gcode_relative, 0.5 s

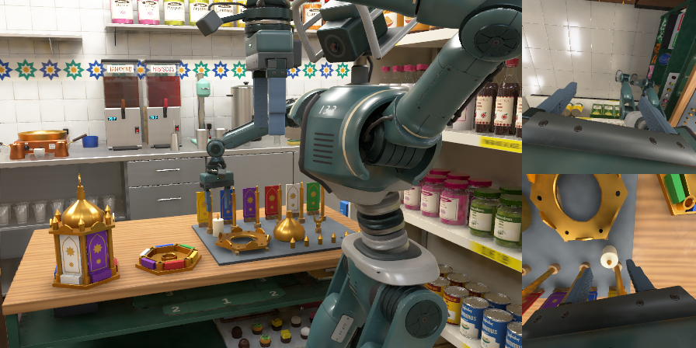R 310 -581 117, -1 0 -100, 94 35 -1, 60. L 305 359 484, 0 0 -100, 0 -100 0, 110. Base. Camera 429 1016 538, -17 -97 -19, -99 17 -1

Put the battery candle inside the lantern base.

T1 G91 G1 X1.7 Y-0.5 Z-33.3 A-0.4 B-0.6 C-0.5 S60.3
